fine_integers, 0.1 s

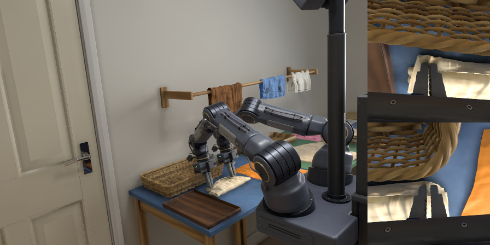R 564 -152 28, -27 0 -96, 3 -100 -1, 6. L 558 17 27, -28 0 -96, 2 -100 -1, 2. Base. Camera -471 996 631, 75 -63 -20, -65 -76 -9
56395,-15172,2788,-31024,-452,4343,628,55833,1673,2733,-31050,-339,4357,224,0,0,0

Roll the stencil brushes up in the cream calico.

56395,-15129,2808,-31077,-439,4366,2228,55848,1661,2757,-31059,-336,4361,2224,5,-21,1
